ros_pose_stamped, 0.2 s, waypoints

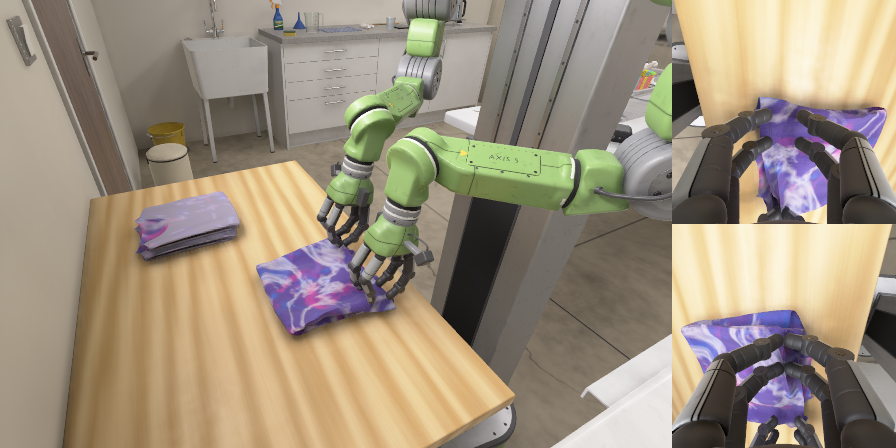R 282 -50 50, 24 3 -97, -96 -13 -24, 0, tips 19 -7 144, 18 7 144, -18 7 143, -18 -7 143. L 263 107 40, 21 3 -98, 97 13 21, 26, tips 18 21 146, 18 -21 147, -18 -21 147, -18 21 147. Base. Camera 496 544 518, -27 -78 -57, -95 32 1
right_pose: {position: {x: 0.2816, y: -0.0500, z: 0.0497}, orientation: {x: -0.748, y: 0.653, z: -0.079, w: 0.090}}
right_gripper: {position: 0.0000}
right_thumb: {thumb_x: 0.0187, thumb_y: -0.0074, thumb_z: 0.1439}
right_index: {index_x: 0.0184, index_y: 0.0073, index_z: 0.1436}
right_middle: {middle_x: -0.0184, middle_y: 0.0071, middle_z: 0.1433}
right_ring: {ring_x: -0.0184, ring_y: -0.0074, ring_z: 0.1431}
left_pose: {position: {x: 0.2626, y: 0.1069, z: 0.0403}, orientation: {x: 0.654, y: 0.749, z: 0.081, w: 0.069}}
left_gripper: {position: 0.0260}
left_thumb: {thumb_x: 0.0183, thumb_y: 0.0211, thumb_z: 0.1465}
left_index: {index_x: 0.0184, index_y: -0.0210, index_z: 0.1468}
left_middle: {middle_x: -0.0184, middle_y: -0.0211, middle_z: 0.1467}
left_ring: {ring_x: -0.0184, ring_y: 0.0212, ring_z: 0.1465}
base: {forward: 0.0000, left: 0.0000, turn_left: 0.000}

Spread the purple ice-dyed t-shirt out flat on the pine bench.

right_pose: {position: {x: 0.2817, y: -0.0499, z: 0.0497}, orientation: {x: -0.748, y: 0.653, z: -0.079, w: 0.091}}
right_thumb: {thumb_x: 0.0186, thumb_y: 0.0136, thumb_z: 0.1318}
right_index: {index_x: 0.0184, index_y: -0.0237, index_z: 0.1236}
right_middle: {middle_x: -0.0184, middle_y: -0.0229, middle_z: 0.1243}
right_ring: {ring_x: -0.0184, ring_y: 0.0226, ring_z: 0.1241}
left_pose: {position: {x: 0.2623, y: 0.1054, z: 0.0264}, orientation: {x: 0.654, y: 0.750, z: 0.075, w: 0.066}}
left_thumb: {thumb_x: 0.0183, thumb_y: 0.0212, thumb_z: 0.1464}
left_index: {index_x: 0.0184, index_y: -0.0211, index_z: 0.1467}
left_middle: {middle_x: -0.0184, middle_y: -0.0212, middle_z: 0.1466}
left_ring: {ring_x: -0.0184, ring_y: 0.0213, ring_z: 0.1465}
base: {forward: -0.0004, left: -0.0001, turn_left: 0.000}
